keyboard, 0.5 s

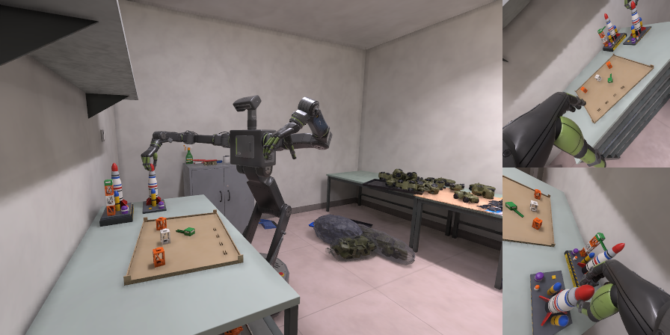R -622 216 1408, 0 100 0, -34 0 -94, 23, tips 14 28 124, 24 66 125, 6 65 125, -10 40 63, -21 40 56. L 116 95 914, -1 100 0, 99 1 16, 96, tips 15 12 123, 21 -106 124, 4 -106 125, -13 -107 122, -28 -104 102. Base. Camera 459, 0 15 99, 100 0 0

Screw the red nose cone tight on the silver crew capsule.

R> e48 x15 thumb 1 -1 1 ring 0 1 -4 little -1 0 -2
